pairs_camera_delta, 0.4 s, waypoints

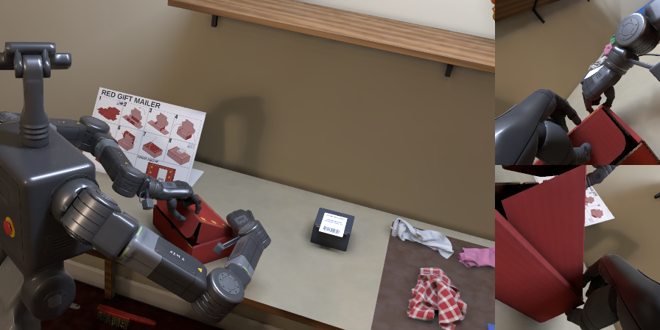R -32 213 1806, 2 49 87, -40 -79 45, 10, tips 15 29 124, 15 64 125, 7 44 74, -10 40 66, -21 39 60. L -169 144 1714, 31 73 61, -87 48 -13, 18, tips 16 -23 123, 16 -69 124, 6 -44 70, -10 -40 62, -21 -40 56. Base. Camera 1114, 12 -87 -48

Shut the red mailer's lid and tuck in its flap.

R: position x=+0 y=+0 z=+0 rotation rx=+0.0 ry=+0.0 rz=+0.1 grip=-1 thumb thumb_x=+1 thumb_y=+0 thumb_z=+0 index index_x=+0 index_y=+0 index_z=+0 middle middle_x=+0 middle_y=+0 middle_z=+0 ring ring_x=+0 ring_y=+0 ring_z=+1 little little_x=+0 little_y=+0 little_z=+1 | L: position x=+12 y=+1 z=+13 rotation rx=+0.9 ry=+1.2 rz=-1.6 grip=-1 thumb thumb_x=-1 thumb_y=-1 thumb_z=+0 index index_x=-1 index_y=-1 index_z=+1 middle middle_x=+0 middle_y=+0 middle_z=-3 ring ring_x=+0 ring_y=+0 ring_z=-2 little little_x=+0 little_y=-1 little_z=-2 | base forward=+0 left=+0 turn_left=+0.0
